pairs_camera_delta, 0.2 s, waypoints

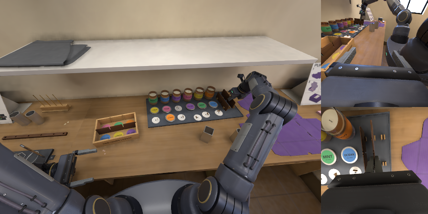R 494 -57 822, -4 40 91, 99 -10 9, 3. L -293 245 498, 96 -9 27, 25 70 -67, 110. Base. Head -8 46. Camera 635, 0 -69 -73

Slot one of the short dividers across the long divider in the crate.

R: position x=+0 y=-3 z=-3 rotation rx=+0.1 ry=+0.0 rz=+0.0 grip=-3 | L: position x=+0 y=+0 z=+0 rotation rx=+0.0 ry=+0.0 rz=+0.0 | base forward=+0 left=+0 turn_left=+0.0 | head pan=+0.1 tilt=+0.0
